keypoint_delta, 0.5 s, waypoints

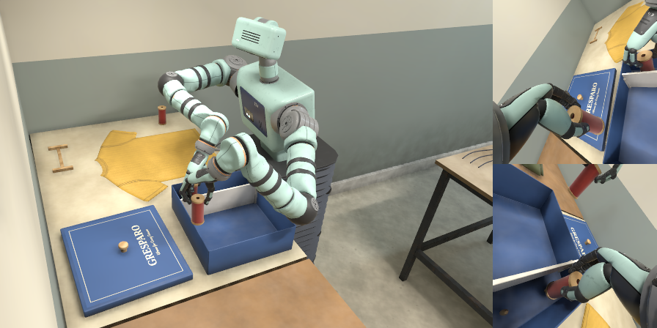R -97 818 1094, -5 100 4, -54 0 -84, 26, tips 13 20 104, 18 57 106, 3 61 105. L -68 706 886, 0 100 0, 99 0 -14, 28, tips 13 -19 104, 18 -59 105, 4 -61 105. Base. Camera 923, 5 55 83, 100 -8 0

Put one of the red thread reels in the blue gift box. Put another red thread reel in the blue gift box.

R493504502504500483521501510t501510498i500496499m500494498 L500500500484499502515499497t500490498i500505499m500505499 B500501500
